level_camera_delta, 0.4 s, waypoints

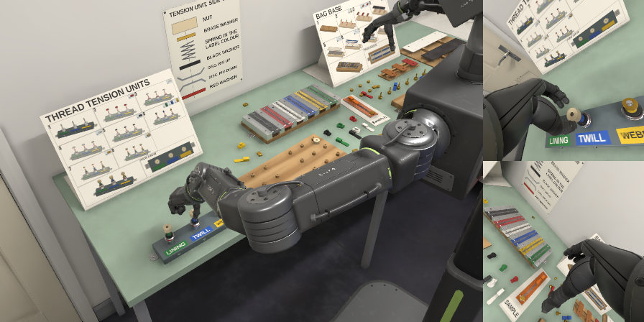R 419 642 1303, 0 100 0, -72 0 69, 81, tips 13 -10 103, 18 89 104, 3 90 105, -11 90 102, -24 88 86. L -179 849 778, 0 100 0, 86 0 -51, 32, tips 13 -16 105, 20 -61 106, 6 -61 105, -9 -34 55, -18 -32 50. Base. Camera 933, -3 65 76, 100 4 0

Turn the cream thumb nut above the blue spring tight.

R499500500 L479500524500500500498t500498500i500500500m500500500r500500499l500500500 B500500500
